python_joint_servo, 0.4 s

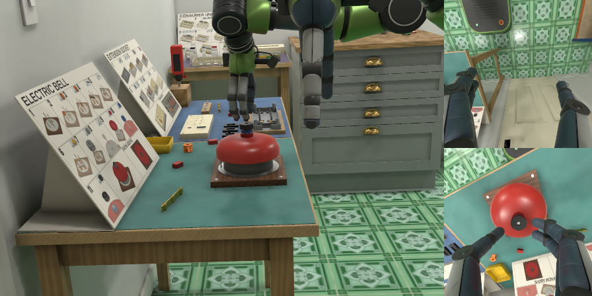R joints -3 9 89 -40 -110 -79, 501 -263 974, 0 -1 -100, 31 95 0, 45, tips 0 -32 145, 12 31 147, -12 31 147. L joints 0 -4 129 -43 -110 -120, 411 290 1114, 0 0 -100, 17 98 0, 126, tips 0 75 145, 12 -74 147, -12 -74 147. Torso joints 809. Base. Camera 489 917 1255, 6 -95 -30, -100 -4 -6
right.servo_j([-0.059, 0.158, 1.554, -0.695, -1.913, -1.373])
right.gripper.move(0.045)
right.move_thumb(0.000, -0.032, 0.145)
right.move_index(0.012, 0.031, 0.147)
right.move_middle(-0.012, 0.031, 0.147)
left.servo_j([-0.005, -0.068, 2.244, -0.744, -1.920, -2.097])
left.gripper.move(0.126)
left.move_thumb(0.000, 0.075, 0.145)
left.move_index(0.012, -0.074, 0.147)
left.move_middle(-0.012, -0.074, 0.147)
torso.move(0.809)
base.move(0.000, 0.000, 0.000)

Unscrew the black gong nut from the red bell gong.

right.servo_j([-0.058, 0.165, 1.469, -0.676, -1.860, -1.317])
right.gripper.move(0.046)
